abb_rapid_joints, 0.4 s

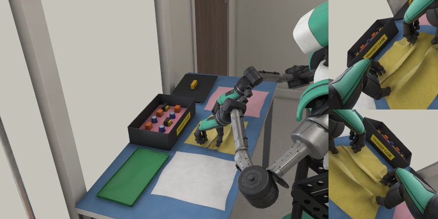R joints 48 43 -46 131 30 -88 49, 471 -93 20, 2 1 -100, 98 22 2, 40, tips 15 20 124, 21 74 125, 4 74 125, -12 75 122, -28 77 109. L joints 57 46 -56 128 35 -82 51, 480 81 18, 2 -1 -100, -96 27 -2, 42, tips 15 -18 124, 21 -75 125, 4 -75 125, -12 -76 122, -28 -78 109. Torso joints 167. Base. Camera 112 1230 849, 38 -78 -49, -92 -39 -8
T_ROB_R: MoveAbsJ [47.8,42.9,-46.5,130.8,30.0,-87.9,48.5], vmax, fine, tool0;
T_ROB_R: g_MoveTo 39.7;
T_ROB_R: Set_thumb [15.0,19.6,124.1];
T_ROB_R: Set_index [21.0,74.2,124.6];
T_ROB_R: Set_middle [4.1,74.3,125.3];
T_ROB_R: Set_ring [-12.5,75.1,121.8];
T_ROB_R: Set_little [-27.9,77.2,109.4];
T_ROB_L: MoveAbsJ [57.5,45.9,-56.0,128.0,34.6,-81.9,50.9], vmax, fine, tool0;
T_ROB_L: g_MoveTo 42.1;
T_ROB_L: Set_thumb [15.2,-18.3,124.0];
T_ROB_L: Set_index [21.2,-75.4,125.2];
T_ROB_L: Set_middle [4.1,-75.4,124.9];
T_ROB_L: Set_ring [-12.4,-76.1,121.7];
T_ROB_L: Set_little [-27.8,-77.9,109.3];
Set_torso [167.0];
Set_base [0.0,0.0,0.0];

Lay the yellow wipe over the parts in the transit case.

T_ROB_R: MoveAbsJ [47.6,42.9,-46.7,130.4,29.7,-87.6,48.5], vmax, fine, tool0;
T_ROB_R: g_MoveTo 40.2;
T_ROB_R: Set_thumb [15.3,18.9,124.8];
T_ROB_R: Set_index [20.9,75.3,124.6];
T_ROB_R: Set_middle [4.1,74.0,125.9];
T_ROB_R: Set_ring [-12.5,74.9,121.7];
T_ROB_R: Set_little [-27.8,76.7,109.4];
T_ROB_L: MoveAbsJ [56.8,46.0,-56.4,127.5,33.8,-81.0,50.9], vmax, fine, tool0;
T_ROB_L: g_MoveTo 42.0;
T_ROB_L: Set_thumb [14.3,-18.5,124.3];
T_ROB_L: Set_index [21.1,-75.5,125.2];
T_ROB_L: Set_middle [4.1,-75.6,124.9];
T_ROB_L: Set_ring [-12.4,-75.9,121.7];
T_ROB_L: Set_little [-27.7,-77.6,109.3];
Set_base [0.1,0.0,0.0];
